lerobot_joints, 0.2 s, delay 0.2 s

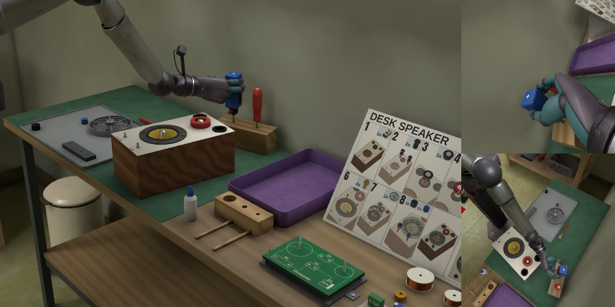R joints 14 77 1 70 12 -46 77, 811 -174 204, 94 26 -21, 26 -96 -4, 36, tips 13 22 124, 24 72 126, 6 73 126, -9 41 58, -20 39 54. Torso joints 886. Base. Camera -424 -1495 821, 62 66 -43, 73 -68 1
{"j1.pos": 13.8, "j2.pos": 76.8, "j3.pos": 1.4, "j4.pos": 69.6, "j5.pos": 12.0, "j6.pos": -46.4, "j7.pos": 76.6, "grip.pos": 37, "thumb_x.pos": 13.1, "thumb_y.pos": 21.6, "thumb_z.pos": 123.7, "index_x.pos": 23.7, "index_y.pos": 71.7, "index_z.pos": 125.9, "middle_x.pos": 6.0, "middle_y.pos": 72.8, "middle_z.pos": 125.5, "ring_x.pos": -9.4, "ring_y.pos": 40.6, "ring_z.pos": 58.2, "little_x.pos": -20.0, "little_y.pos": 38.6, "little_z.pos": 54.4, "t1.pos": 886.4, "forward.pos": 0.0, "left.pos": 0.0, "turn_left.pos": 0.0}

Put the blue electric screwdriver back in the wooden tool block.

{"j1.pos": 13.8, "j2.pos": 77.2, "j3.pos": 1.4, "j4.pos": 69.4, "j5.pos": 11.9, "j6.pos": -46.6, "j7.pos": 76.6, "grip.pos": 22, "thumb_x.pos": 14.6, "thumb_y.pos": 30.6, "thumb_z.pos": 121.7, "index_x.pos": 23.2, "index_y.pos": 66.2, "index_z.pos": 124.9, "middle_x.pos": 6.0, "middle_y.pos": 67.3, "middle_z.pos": 124.0, "ring_x.pos": -9.6, "ring_y.pos": 40.9, "ring_z.pos": 57.7, "little_x.pos": -19.3, "little_y.pos": 38.5, "little_z.pos": 54.8, "t1.pos": 886.5, "forward.pos": -0.1, "left.pos": -0.1, "turn_left.pos": 0.0}
